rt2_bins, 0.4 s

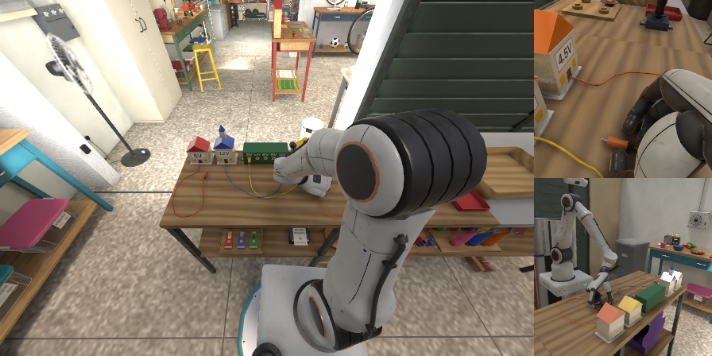R 553 -22 859, 47 -3 -88, -8 -100 -1, 14, tips 24 41 154, 24 92 156, 9 62 105, -14 57 94, -30 55 84. Camera 18 161 1516, 64 4 -77, 6 -100 0

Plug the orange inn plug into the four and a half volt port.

0 127 128 127 128 128 128 240 128 132 128 128 124 128 128 128 128 128 128 128 128 128 128
